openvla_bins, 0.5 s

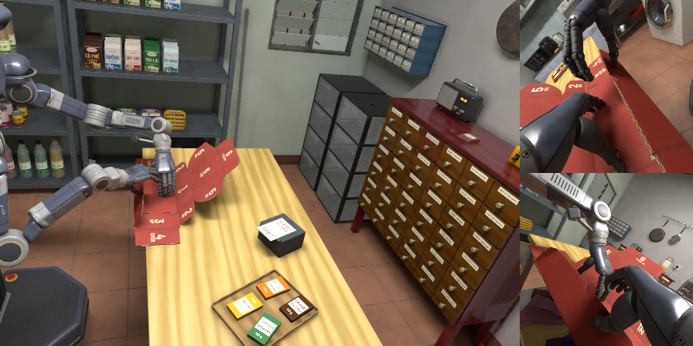R -420 44 1424, 11 55 83, 64 -68 36, 60, tips 12 12 124, 21 87 126, 4 87 126, -13 87 121, -27 90 109. L -393 52 1544, -12 86 49, -30 -51 81, 96, tips 15 15 121, 21 -106 124, 5 -107 125, -13 -107 122, -28 -104 102. Base. Camera 1727, 15 -85 -51

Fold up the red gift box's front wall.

106 132 124 127 128 113 163 130 125 128 128 128 128 128 128 128 128 128 128 128 128 128 128 128 128 128 128 128 255 128 125 130 128 128 128 128 128 128 128 128 128 128 128 128 128 128 128
